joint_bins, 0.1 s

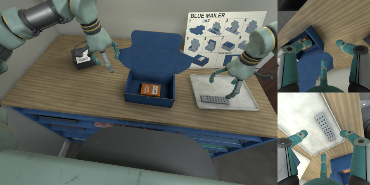R joints 94 55 -100 98 -120 100 71, 502 -338 970, 0 0 -100, -51 86 0, 97, tips 0 -57 147, 49 28 147, -49 28 147. L joints 88 44 -76 106 -125 115 112, 491 189 1057, 5 -14 -99, 5 99 -14, 74, tips 0 46 146, 39 -23 146, -39 -22 146. Torso joints 406. Base. Head 7 55. Camera 98 9 1430, 57 7 -82, 13 -99 0

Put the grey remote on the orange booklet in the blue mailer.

123 127 128 127 127 123 131 158 128 132 128 124 126 128 132 126 128 128 128 128 128 128 128 128 133 128 128 128 128 128 128 128 128 128 128 128 128 128 128 128
